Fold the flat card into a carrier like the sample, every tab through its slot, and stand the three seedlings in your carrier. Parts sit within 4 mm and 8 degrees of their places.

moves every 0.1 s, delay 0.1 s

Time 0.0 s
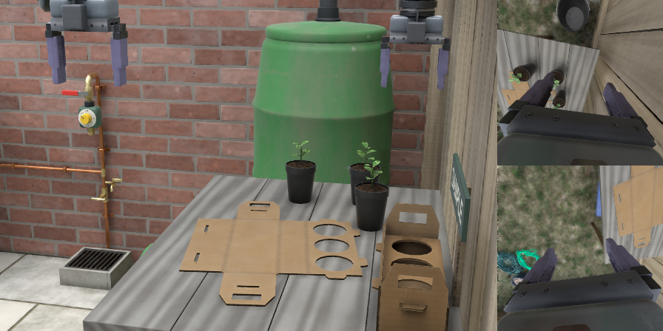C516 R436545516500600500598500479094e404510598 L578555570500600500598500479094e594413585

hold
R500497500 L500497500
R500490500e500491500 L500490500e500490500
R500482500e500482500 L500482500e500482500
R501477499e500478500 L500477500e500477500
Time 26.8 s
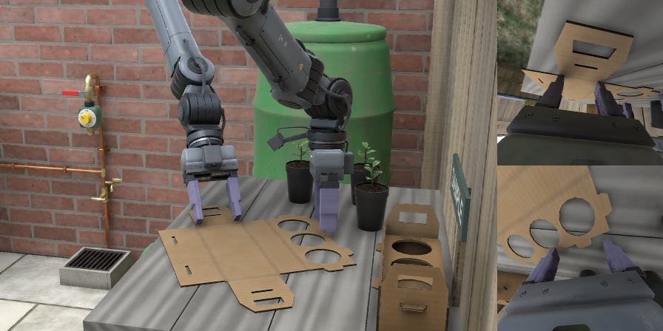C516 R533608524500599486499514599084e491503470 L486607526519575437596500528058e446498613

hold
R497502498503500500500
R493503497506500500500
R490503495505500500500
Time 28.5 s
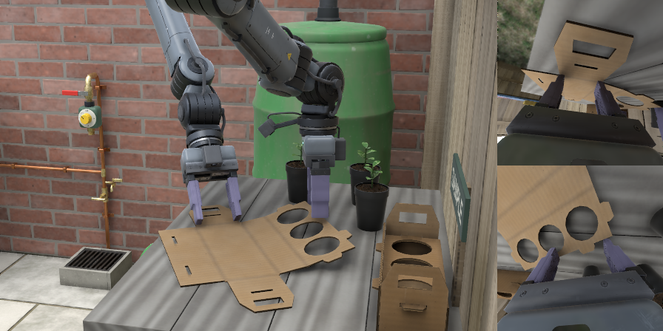C516 R529600523502599488502512599084e487502463 L486607525519575437596500528058e446498613

R483480496496496502500
R484481496496494502500
R492483497497495501500
R493487497498496500500
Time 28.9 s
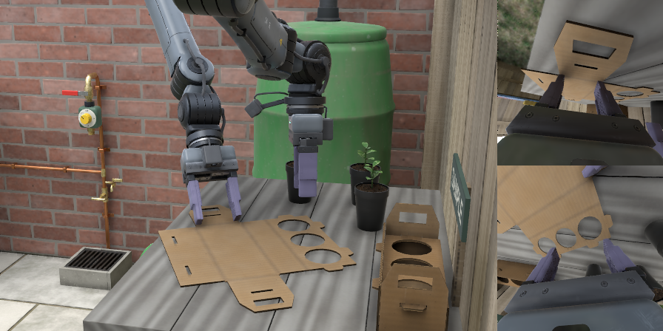C516 R523591521501598483497517598084e491502457 L486607525519575437596500528058e446498613

R495493498499497500500
R499498499
hold
hold
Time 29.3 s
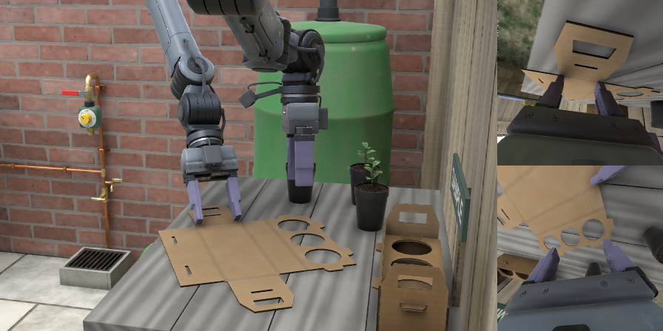C516 R521587521502598481493519598084e494501454 L486607525519575437596500528058e446498613

hold
hold
R500501501
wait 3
R507506503503497500460
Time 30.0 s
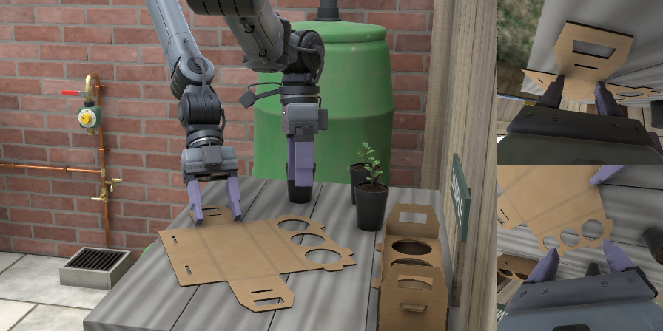C516 R521588521502598481493519598084e494501454 L486607525519575437596500528058e446498613

R514513507505494500460
R519519509506493501460e490501512
R522523511507493501500
R520528510507493500462
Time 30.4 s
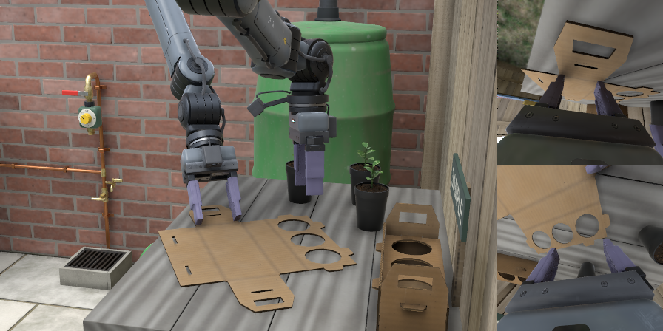C516 R526593524502599487485513598080e490502457 L486607525519575437596500528058e446498613

R515530508506493500500
R509526504506494500500
R504520502507494500500
R499515499
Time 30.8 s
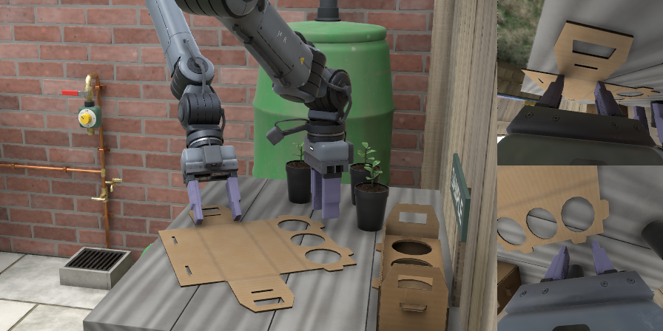C516 R534605528503600497475504597044e490502465 L486607525519575437596500529058e446498613

R499509499
R497504499
R495502498
R495501498500499500500
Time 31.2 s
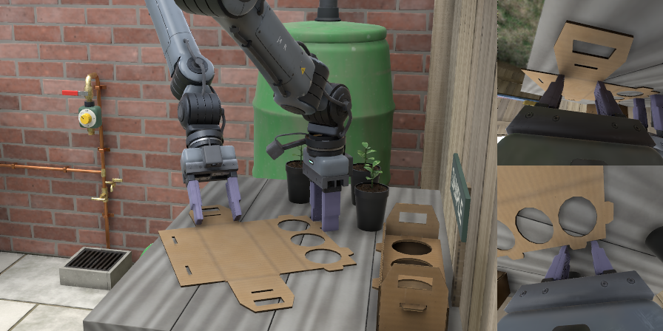C516 R533609528503600501472500596042e489502466 L486607525519575437596500529058e446498613

hold
hold
R497501498500500501484
hold
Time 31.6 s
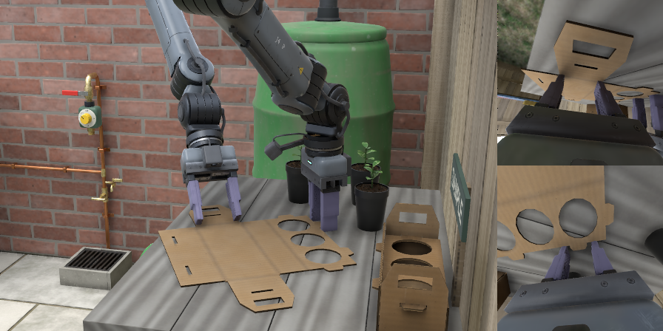C516 R533609527503600501472500596042e489502466 L486607525519575437596500529058e446498613

hold
hold
hold
hold
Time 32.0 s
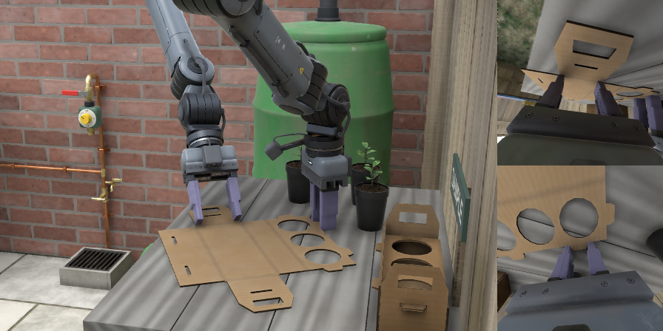C516 R533609527503600501472500596029e489502465 L486607525519575437596500528058e446498613

R496501500500500500500
R495497500500500498496
R494493499501500496500
R492486499503500492500
R490481498504500488500
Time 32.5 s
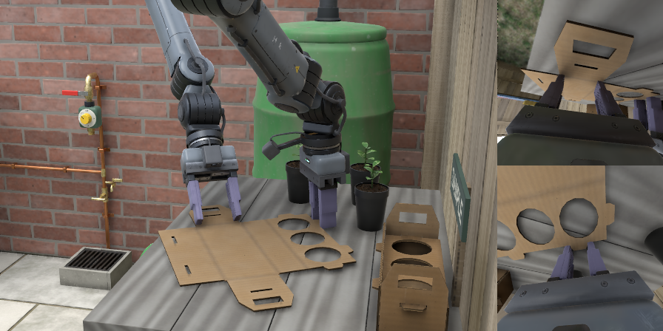C516 R533608527508600502472500596029e488502463 L486607525519575437596500528058e446498613

R488478498504500486500
R486477497504500485500
R484477497505499485500
R482478496505499486500
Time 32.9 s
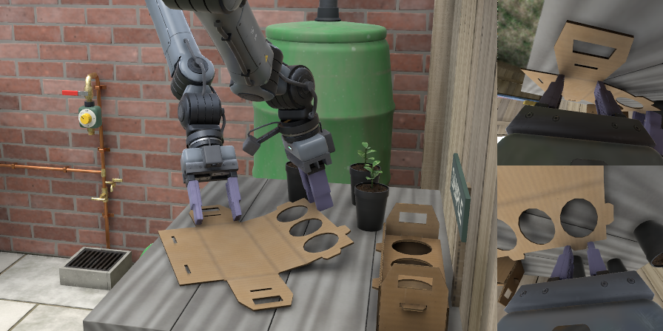C516 R531598526532595508472501596029e486500452 L486607525519575437596500528058e446498613

R481480496505500486500
R481482496504500488500
R485490497502500494500e495498495
hold
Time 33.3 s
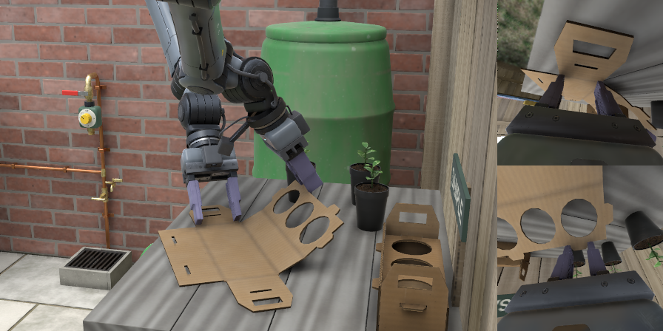C516 R526589525553583515472500596029e482498447 L486607525518575437596500528058e446498613

R493501499
hold
hold
R500509501498500508500
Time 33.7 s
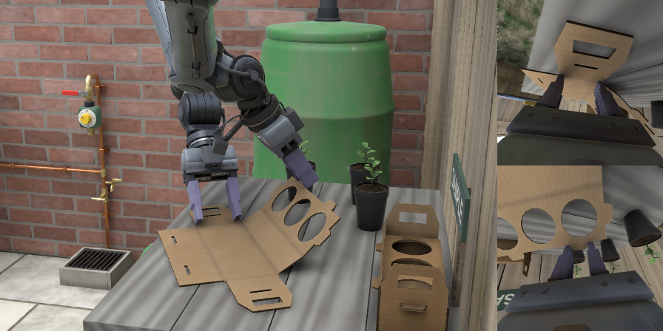C516 R525588525555582516472500596029e482498446 L486607525518575437596500528058e446498613

R505516503496500515500
R507519504495499518500
R507520504495499518500
R507521504495500518500
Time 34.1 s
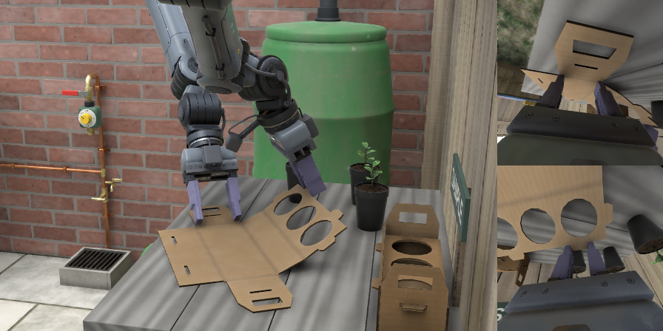C516 R529593526540591512472500596029e486499448 L486607525518575437596500528058e446498613

R507520503495500516510
R503512502497500510507
hold
hold
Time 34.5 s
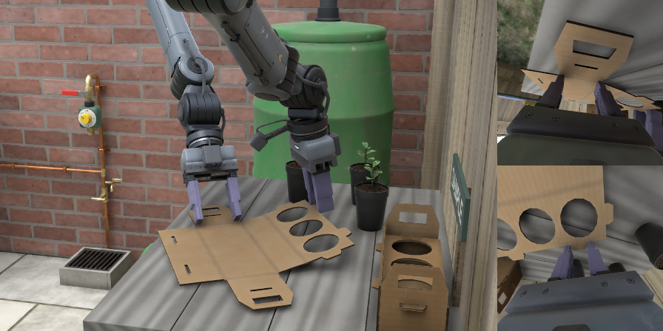C516 R532601527518598505472500596033e487501455 L486607525519575437596500528058e446498613

R502500499500501499540
R506501499497505502540
R507502499493509506540
R505504498492511507540
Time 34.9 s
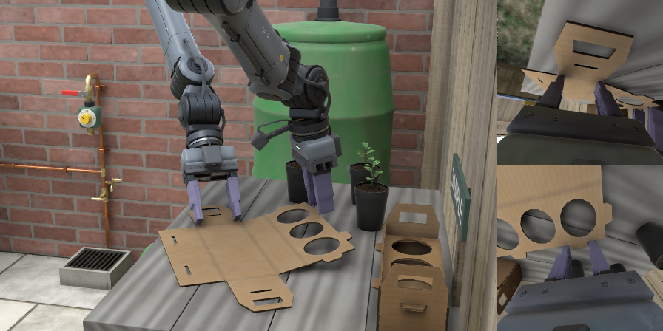C516 R532601527517599503475501597036e488501456 L486607525519575437596500528058e446498613

R501507495492511507540
R499507493492511507538
R498505494492511507500
hold
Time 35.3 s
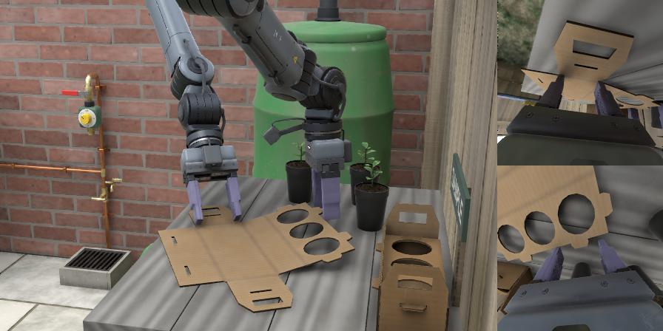C516 R534603525506599489491511599074e491503466 L486607525519575437596500528058e446498613

R499501499498502501500
hold
hold
R493500497
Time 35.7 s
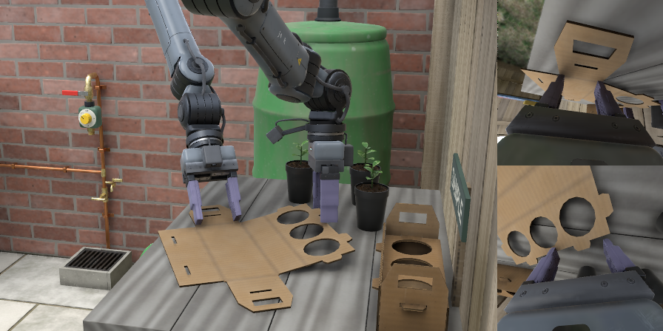C516 R533604524501599484496516599084e492503469 L486607525519575437596500528058e446498613

R487500495499500500500
R487494495
R491486497499500500500
R488480496498498501500
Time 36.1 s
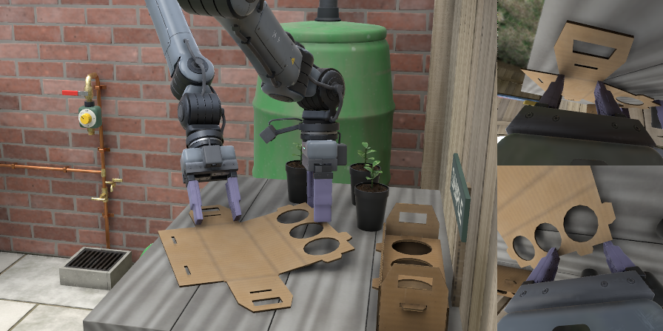C516 R530603523501599484497516599084e490503466 L486607525519575437596500528058e446498613

R486476496498494501500
R485474496498488501500
R485475497499483501500
R483479496501482502500
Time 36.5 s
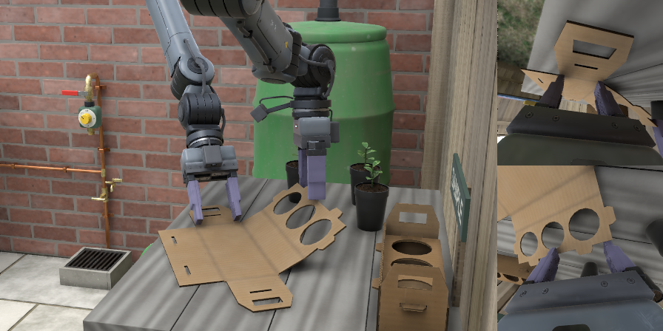C516 R526592522503598482489518598084e492502458 L486607525519575437596500528058e446498613

R481482495503484502500
R475488494507489503500
R471493492510495504500
R467498490509498504500
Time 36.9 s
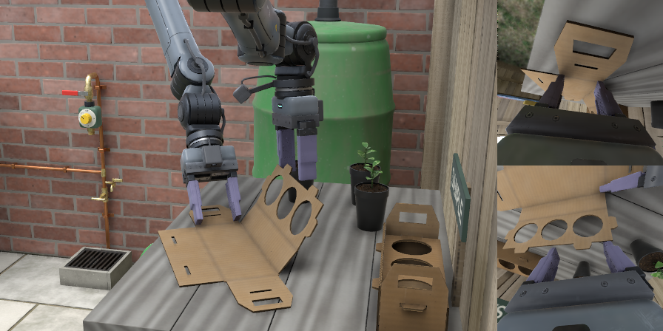C516 R519584521505599489469512594084e492499447 L486607525519575437596500528058e446498613

R468501489507499503500
R470504490504500502500
R471506492501501501500
R474507493
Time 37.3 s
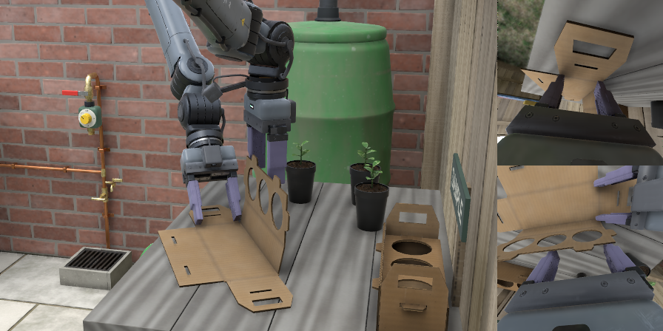C516 R505584517500600500468500595084e477494439 L486607525519575437596500528058e446498613

R477508493
R477510493e500498495
R477514493
R480517493500500501500 L500510504
